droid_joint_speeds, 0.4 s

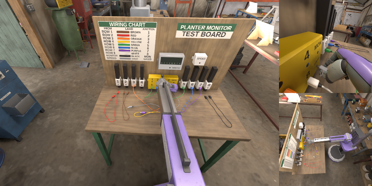R joints 13 80 279 -51 -61 119, 857 -319 923, 47 -21 -86, -26 -96 10, 0, tips 18 37 123, 16 62 122, 7 32 69, -8 29 63, -17 31 56. Torso joints 705. Base. Camera 39 154 1692, 72 -14 -67, -19 -98 0

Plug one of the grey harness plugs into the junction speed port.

[0.00, 0.00, 0.016, 0.00, 0.00, 0.00, 1.00, -0.003, 0.001, -0.002, 0.000, 0.000, 0.000, 0.000, 0.000, 0.000, 0.000, 0.000, 0.000, 0.000, 0.000, 0.000, 0.000, 0.000, 0.000, 0.000]
